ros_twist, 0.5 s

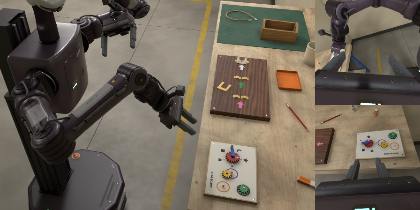R 615 -183 1004, 72 9 -69, 6 -100 -7, 40. L 317 -7 1159, 19 -84 -51, -91 5 -42, 110. Camera 666 -985 1785, -16 74 -65, 98 20 0

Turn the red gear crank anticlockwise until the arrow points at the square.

right_twist: {linear: {x: 0.154, y: 0.067, z: -0.071}, angular: {x: -0.14, y: 0.01, z: 0.02}}
right_gripper: {position: 0.040}
left_twist: {linear: {x: 0.000, y: 0.001, z: 0.000}, angular: {x: 0.00, y: 0.00, z: 0.00}}
left_gripper: {position: 0.110}
